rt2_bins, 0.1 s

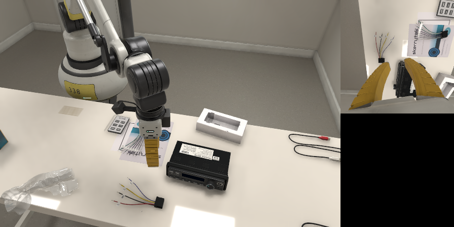R 524 450 123, -1 0 -100, -97 -24 1, 44. Camera 953 597 694, -72 -17 -68, -22 98 0

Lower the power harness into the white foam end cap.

0 143 127 116 128 129 117 154
